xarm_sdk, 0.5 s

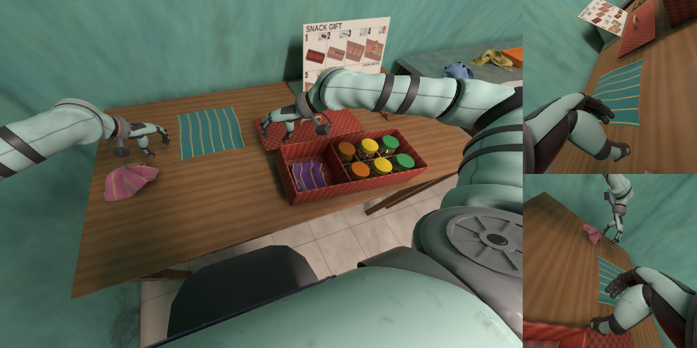R 466 -185 154, 3 8 -100, 52 85 9, 44, tips 13 11 104, 18 67 105, 4 67 106. L 559 165 102, 0 0 -100, -70 71 0, 44, tips 13 -11 105, 18 -68 106, 3 -68 105. Base. Head -17 52. Camera 134 -23 543, 48 -18 -86, -29 -96 4
right.set_servo_cartesian([465.7, -184.6, 153.7, 174.9, -0.8, 148.4])
right.set_gripper_position(462)
right.move_thumb(12.6, 11.0, 104.4)
right.move_index(17.6, 67.4, 105.5)
right.move_middle(3.8, 67.4, 105.7)
left.set_servo_cartesian([559.2, 165.1, 102.3, -179.9, -0.3, -135.3])
left.set_gripper_position(465)
left.move_thumb(12.9, -11.1, 104.6)
left.move_index(17.6, -67.9, 105.7)
left.move_middle(3.4, -67.7, 105.2)
base.move(0.0, 0.0, 0.0)
head.move(-17.2, 51.7)

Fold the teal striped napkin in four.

right.set_servo_cartesian([531.3, -150.6, 140.6, 176.8, -0.5, 132.9])
right.set_gripper_position(460)
right.move_thumb(12.7, 10.7, 104.4)
right.move_index(17.6, 67.6, 105.5)
left.set_servo_cartesian([597.9, 151.7, 102.0, -179.8, 0.0, -123.8])
left.set_gripper_position(464)
left.move_thumb(12.8, -11.3, 104.6)
left.move_index(17.6, -67.7, 105.7)
left.move_middle(3.4, -67.5, 105.1)
base.move(0.1, 0.2, 0.0)
